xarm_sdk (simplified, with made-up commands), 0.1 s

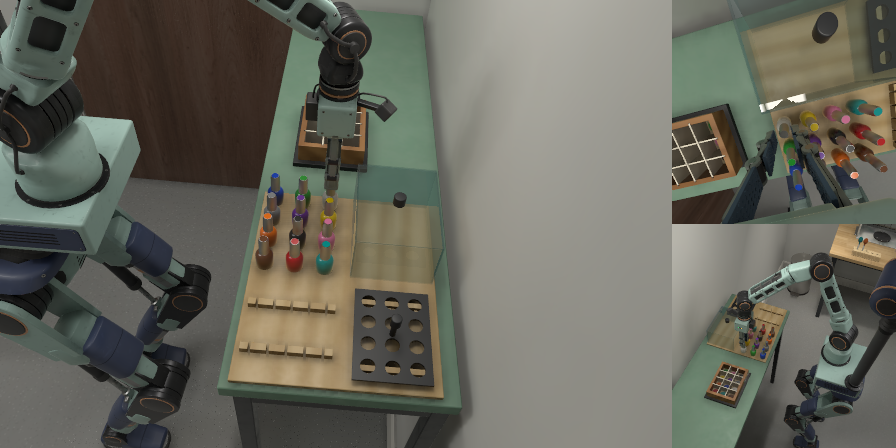R 489 77 99, 0 0 -100, 0 -100 0, 27. Camera 482 -634 779, 2 65 -76, 100 5 7
arm.set_servo_cartesian([488.7, 77.5, 99.1, -179.7, -0.3, 0.1])
arm.set_gripper_position(166)

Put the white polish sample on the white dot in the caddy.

arm.set_servo_cartesian([488.4, 77.3, 84.8, -179.8, -0.3, 0.1])
